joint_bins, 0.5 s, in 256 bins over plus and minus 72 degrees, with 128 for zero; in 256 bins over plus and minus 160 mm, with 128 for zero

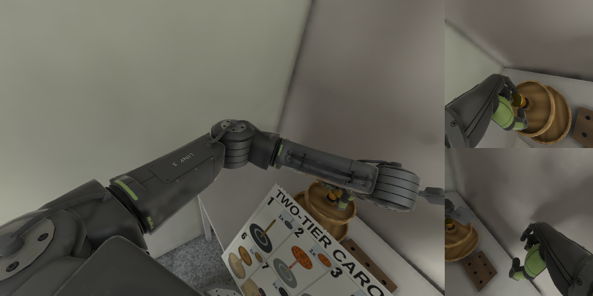R joints 105 90 -92 125 -103 68 -128, 420 -353 303, 5 20 -98, 98 -18 1, 26, tips 16 19 106, 17 75 108, 6 44 74, -10 40 66, -22 39 59. L joints 81 -8 -89 80 45 -99 102, 485 -124 185, 0 0 -100, -96 -29 0, 19, tips 16 -22 106, 17 -70 107, 6 -43 73, -10 -40 66, -22 -40 59. Torso joints 465. Base. Camera 94 34 641, 63 34 -70, 48 -88 0

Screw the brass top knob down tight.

128 128 128 128 128 128 128 68 128 128 128 128 128 128 128 128 128 128 128 128 128 128 128 128 128 128 127 128 128 128 39 128 126 127 127 131 127 128 128 128 128 128 127 128 128 128 128 128 128 128
